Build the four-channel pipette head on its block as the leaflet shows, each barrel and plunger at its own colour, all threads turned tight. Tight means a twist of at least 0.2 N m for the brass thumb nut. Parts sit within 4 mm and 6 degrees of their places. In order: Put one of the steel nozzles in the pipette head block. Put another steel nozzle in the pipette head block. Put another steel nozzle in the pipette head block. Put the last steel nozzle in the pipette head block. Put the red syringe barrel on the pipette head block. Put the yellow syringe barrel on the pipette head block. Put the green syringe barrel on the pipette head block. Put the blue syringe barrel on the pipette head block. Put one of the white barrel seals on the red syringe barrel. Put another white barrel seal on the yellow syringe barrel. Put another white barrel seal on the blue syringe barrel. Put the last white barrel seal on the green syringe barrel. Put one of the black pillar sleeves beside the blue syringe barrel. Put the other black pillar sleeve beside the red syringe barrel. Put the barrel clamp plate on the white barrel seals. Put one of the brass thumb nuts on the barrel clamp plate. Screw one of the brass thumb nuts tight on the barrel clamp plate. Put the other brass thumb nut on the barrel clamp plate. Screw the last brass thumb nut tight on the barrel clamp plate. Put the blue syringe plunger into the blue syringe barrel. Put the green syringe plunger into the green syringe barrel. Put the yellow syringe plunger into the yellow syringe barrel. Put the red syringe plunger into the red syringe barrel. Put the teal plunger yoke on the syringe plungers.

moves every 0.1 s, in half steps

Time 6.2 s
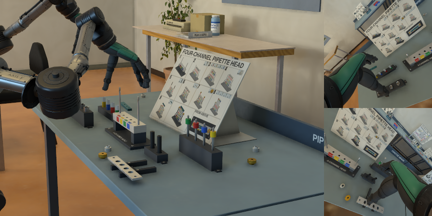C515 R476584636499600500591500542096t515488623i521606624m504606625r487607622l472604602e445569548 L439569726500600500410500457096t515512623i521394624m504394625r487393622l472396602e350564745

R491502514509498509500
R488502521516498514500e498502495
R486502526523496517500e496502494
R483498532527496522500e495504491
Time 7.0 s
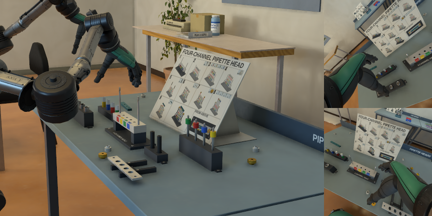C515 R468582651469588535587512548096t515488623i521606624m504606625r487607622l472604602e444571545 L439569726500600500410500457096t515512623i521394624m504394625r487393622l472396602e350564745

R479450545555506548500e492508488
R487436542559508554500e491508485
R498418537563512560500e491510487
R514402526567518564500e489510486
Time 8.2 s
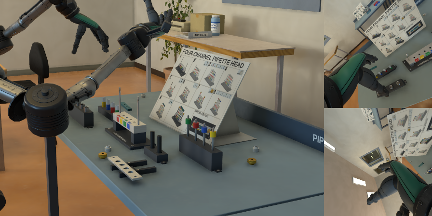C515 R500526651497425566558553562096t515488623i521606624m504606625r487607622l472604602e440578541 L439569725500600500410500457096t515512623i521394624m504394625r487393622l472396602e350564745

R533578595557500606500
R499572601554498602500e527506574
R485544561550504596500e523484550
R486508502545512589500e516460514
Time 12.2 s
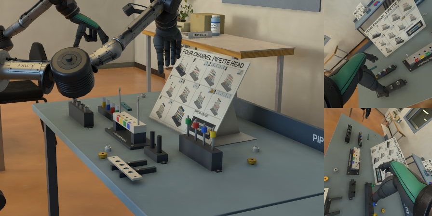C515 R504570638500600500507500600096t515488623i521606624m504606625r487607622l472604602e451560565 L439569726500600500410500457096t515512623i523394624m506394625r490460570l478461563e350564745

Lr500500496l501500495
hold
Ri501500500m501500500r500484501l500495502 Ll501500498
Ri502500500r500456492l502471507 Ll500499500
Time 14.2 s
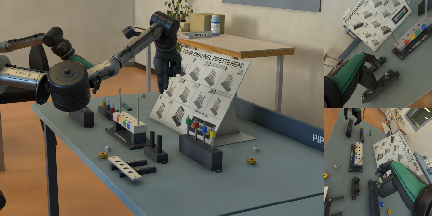C515 R504586637500600500508501600036t515521624i524573626m506574625r490540566l479539560e449568560 L434608725501600501404501473046t515484624i524424626m506423625r490460567l479460560e331574746

Ri500498500m500499500 L500570500t500501500i500501500m500501500
Rt501510498i499494499m500493499r500500498l500500499 L500558500t499500500e492506498
Rt500501500i500499500m500499500r499500500l501500500 L500542500t500501500i500499500
Rt499500500i500501500 L500532500500500500500
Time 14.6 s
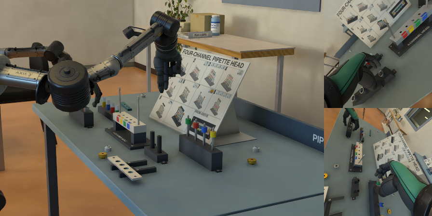C515 R504586637500600500508501600029t516525624i523569625m506569625r490540566l479539559e449568560 L434619725500600501404501473044t515483624i524424625m506423625r490460566l479461559e329576746

Rr500500501l500500501 L498518499l500500501
Rt500499500 L500506500
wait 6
L500498500
hold
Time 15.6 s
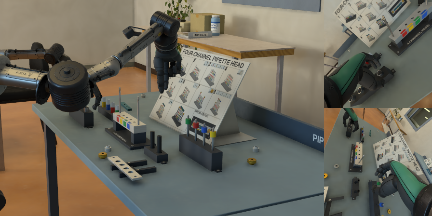C515 R504586637500600500508501600032t515523624i524571625m506571625r490540566l478539560e449568560 L434620725500600500404500473044t515483624i524424625m506423625r490460566l478461560e329577746

hold
Lt500499500i500501500m500502500
Lt500495500i500504500m500505500
hold
Li500504500m501505500
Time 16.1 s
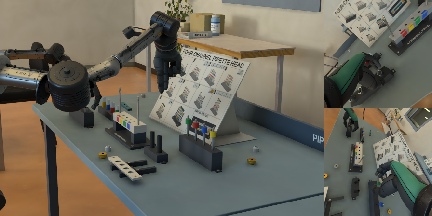C515 R504586637500600500508501600032t515523624i524571625m506571625r490540566l478539560e449568560 L434620725500600500404500473037t515479624i524427625m506428625r490460566l478461560e329577746

Lt500497500i500504500m501505500
Lt500497500i500504500m500505500
Lt500497500i500504500m500505500
Lt500497500i500504500m500505500
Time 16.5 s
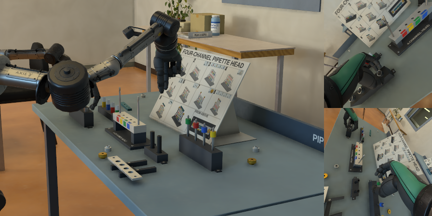C515 R504586637500600500508501600032t515523624i524571625m506571625r490540566l478539560e449568560 L434620725500600500404500473027t515476624i524433625m506434625r490460566l478461560e329577746

Lt500496500i500504500m500505500
Li500504500m500505500
Lt500496500i500504500m500505500
Lt500496500i500504500m500505500
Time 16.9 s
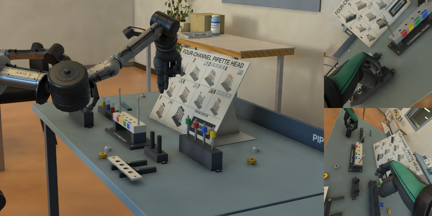C515 R504586637500600500508501600032t515523624i524571625m506571625r490540566l478539560e449568560 L434620725500600500404500473017t515471624i524438625m507440626r490460566l478461560e329577746

Lt500496500i500504500m500501500
Lt500501500i500504500
Li500505500
Lt500499500i500501500m500502499
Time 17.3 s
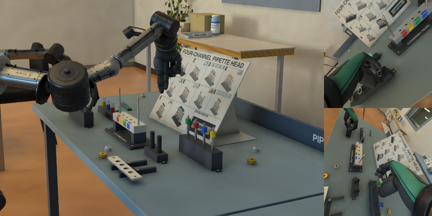C515 R504586637500600500508501600032t515523624i524571625m506571625r490540566l478539560e449568560 L434620725500600500404501473016t515472624i524442626m507440626r490460566l478461560e329577746

Lt500494499i499501499m500504499r500499499l500500499
Lr500499498l500500497
Li499502499r500500497
Lr500500497l501500497
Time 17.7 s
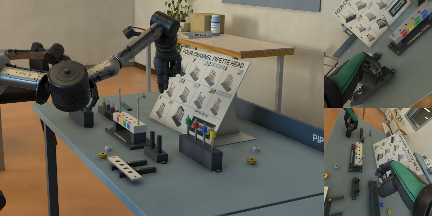C515 R504586637500600499508501600032t515523624i524571625m506571625r490540566l478539560e449568560 L434620725500600500404500473014t516470624i523441625m507441626r490459564l478460558e329577746

hold
Lr500499498
hold
L498498499
L498480499
L498458499
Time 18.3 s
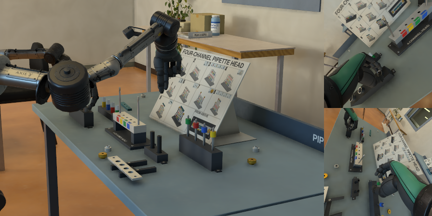C515 R504586637500600499508501600032t515523624i524571625m506571625r490540566l478539560e449568560 L434619725500600500404500473014t516470624i523441625m507441626r490459561l479460556e329576746

L500440500
L499432497
L506424487500506500500
L513424473500512500500
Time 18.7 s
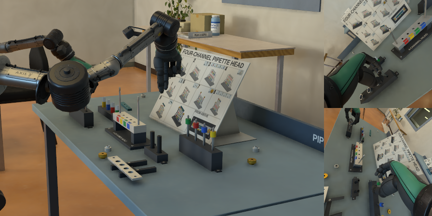C515 R504586637500600499508501600032t515523624i524571625m506571625r490540566l478539560e449568560 L434606724501600500404501474014t515470624i523441625m507441626r490459561l479460556e331574746

L524434449500522500500
L534446427499532502500
L547454418501538503500
L556460418502540501500
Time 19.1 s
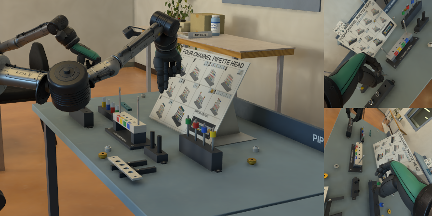C515 R504586637500600499508501600032t515523624i524571625m506571625r490540566l478539560e449568560 L441594711500600500400500494014t516470624i523441625m507441626r490459561l479460556e345574745

L573468428501540498500e595496471
L590478443498538499500t499495499i500501500m499504498l500499499
L600496460500532500500
L597516472500526500500
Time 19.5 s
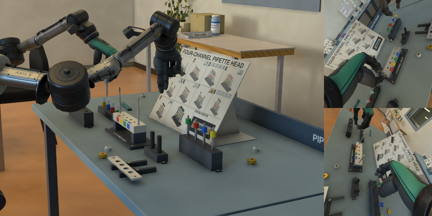C515 R504586637500600499508501600032t515523624i524571625m506571625r490540566l478539560e449568560 L456589700499600500402499519014t515470624i523441625m506441626r490459561l479460555e366573737

L574538483501518498500
L545556492499512497500
L521556498
L506544501
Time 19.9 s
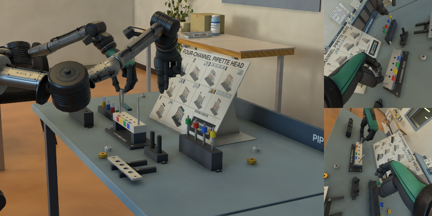C515 R504586637500600499508501600032t515523624i524571625m506571625r490540566l478539560e449568560 L470599696499600500405499531014t515470624i524441625m506441626r490459561l479459555e373577731

L501524503
L499508502501500498500
hold
hold
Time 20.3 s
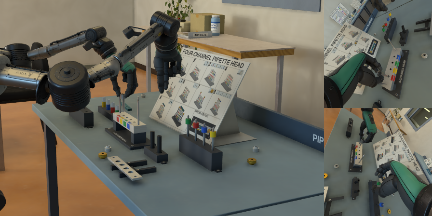C515 R504586637500600500508501600032t515523624i524571625m506571625r490540566l478539560e449568560 L470602697500600501405500531014t515470624i524441625m506441626r490459561l479459555e372578731

hold
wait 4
L500506500
L501512498
L501514498
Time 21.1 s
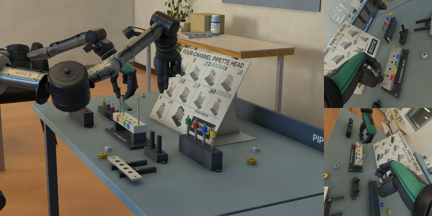C515 R504586637500600499508501600032t515523624i524571625m506571625r490540566l478539560e449568560 L470604696500600501405500531014t515470624i524441625m506441626r490459561l479459555e372579731

L500510500
L498510499
L498510499
hold
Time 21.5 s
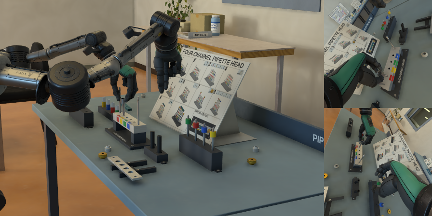C515 R504586637500600500508501600032t515523624i524571625m506571625r490540566l478539560e449568560 L470606696500600501405500531014t515470624i524441625m506441626r490459561l479459555e372580731

hold
hold
L500518500
L500538500
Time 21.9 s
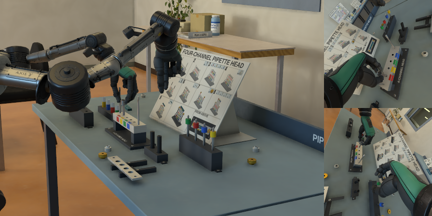C515 R504586637500600500508501600032t515523624i524571625m506571625r490540566l478539560e449568560 L470607696500600501405500531014t515470624i524441625m506441626r490459561l479459555e371580731

L499546502
L499538502
L500528500e496504500
L498518499
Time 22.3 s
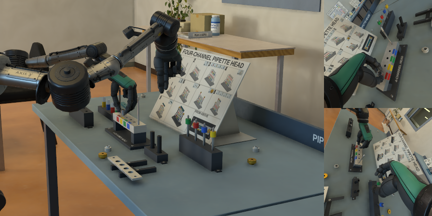C515 R504586637500600500508501600032t515523624i524571625m506571625r490540566l478539560e449568560 L470616697500600501405500531014t515470624i524441625m506441626r490459561l479459555e370583731

L498508499
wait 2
L500500500
hold
Lt499498499m500502499
Lt500499500i500500501m500500501
Lt500501500i500499500m500499500
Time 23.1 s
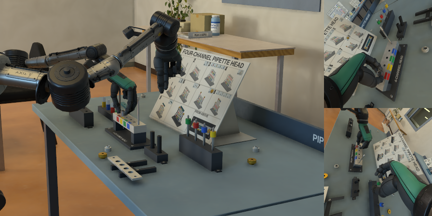C515 R504586637500600500508501600032t515523624i524571625m506571625r490540566l478539560e449567560 L470617697500600501405500531015t515471625i524441626m506440626r490459561l479459555e370583731

Lt500502500i500498500m500498500
Lt500502500i500497499m500498499
Lt500503500i500497500m500497500
Lt500507500i500491500m500490500r500500502l500500502
Lt500505500r500501503
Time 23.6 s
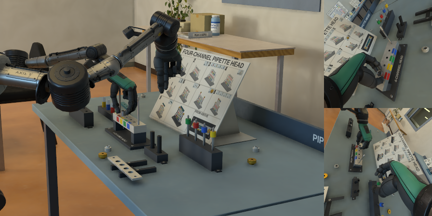C515 R504586637500600500508501600032t515523624i524571625m506571625r490540566l478539560e449567560 L470617697500600501405500531024t515475625i524436625m506436626r490459561l479460555e370583731

Lt500502500i500494500
Lr500501503l500500502
hold
hold
L500488500l500501502
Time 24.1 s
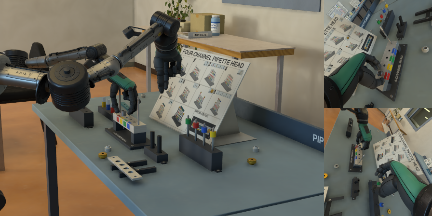C515 R504586637500600500508501600032t515523624i524571625m506571625r490540566l478539560e449567560 L470617697500600501405500531032t515477625i524430625m506429626r491460565l478460558e370583731

L500468500
L498446499
L498434499
L501430498
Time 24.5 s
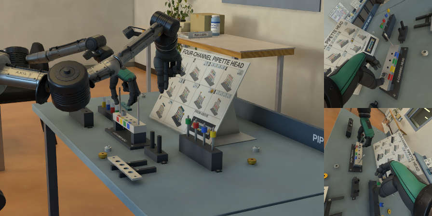C515 R504586637500600499508501600032t515523624i524571625m506571625r490540566l478539560e449567560 L470608697500600501405500531032t515477625i524430625m506429626r491460565l478461560e371580732

L501430498
L498432499
L497430501
L499430511502496501500
